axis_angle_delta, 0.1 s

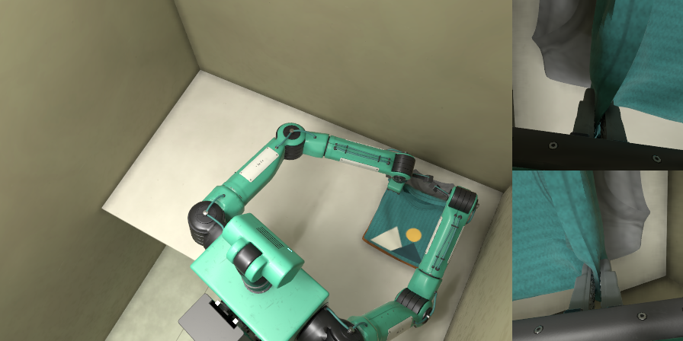R 732 -225 137, 27 8 -96, 93 24 28, 7. L 679 -31 134, 15 4 -99, -96 -25 -15, 7. Base. Camera -40 -313 1792, 23 39 -89, 69 -71 -13

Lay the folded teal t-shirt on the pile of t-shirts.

right position: 1.0 0.3 -1.3; rotation: -0.26 0.96 0.00 3.7; gripper: 0.0
left position: 1.0 0.3 -1.4; rotation: -0.18 0.97 -0.19 2.7; gripper: 0.4
base: 0.0 0.0 0.0
